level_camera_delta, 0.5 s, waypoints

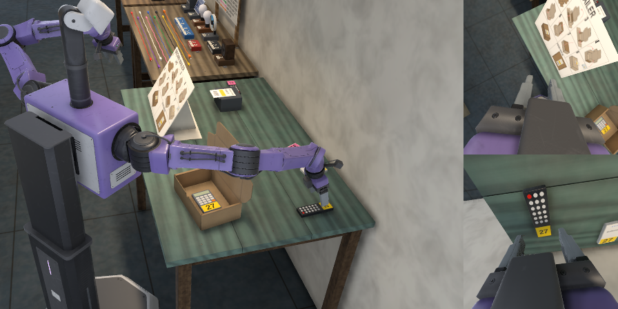R 406 1149 1347, 29 95 11, -36 0 93, 71. L -406 845 1760, 16 87 47, 94 2 -35, 34. Base. Camera 1229, 4 59 81, 100 -7 0

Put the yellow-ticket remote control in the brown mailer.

R502561506500497500500 L500500500 B500500500
